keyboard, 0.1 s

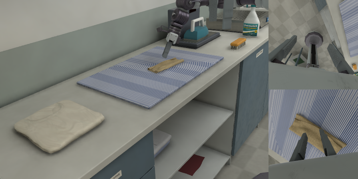R 126 480 1392, -42 90 -12, 6 16 99, 39. L 237 174 788, 0 100 0, -6 0 100, 104. Camera 1423, -3 43 90, 100 8 0

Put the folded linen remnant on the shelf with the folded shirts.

R> d15 w8 e7 l2 z4
